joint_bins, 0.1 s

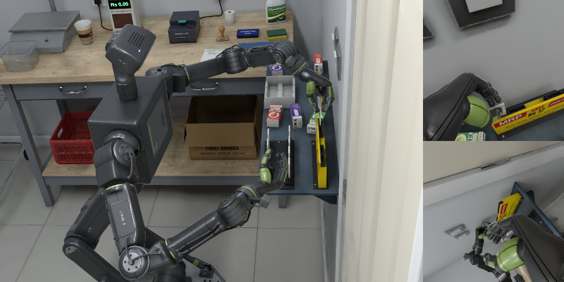R joints 33 51 -22 107 124 -42 96, 501 -141 207, 5 84 54, 62 39 -68, 27, tips 15 26 125, 24 68 126, 7 67 126, -10 41 66, -21 39 59. L joints 81 47 -58 92 68 -71 56, 607 195 155, 11 -42 -90, -99 -13 -6, 8, tips 16 -34 124, 24 -57 125, 6 -57 125, -10 -43 56, -22 -42 51. Torso joints 411. Base. Camera 707 -1403 1188, -24 78 -58, 97 22 -10

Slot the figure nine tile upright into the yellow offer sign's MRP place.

128 128 128 128 128 128 128 72 128 128 128 128 128 128 128 128 128 128 128 128 128 128 128 133 124 128 130 127 121 135 60 128 128 128 128 128 128 128 128 128 128 128 129 128 129 129 128 128 128 128
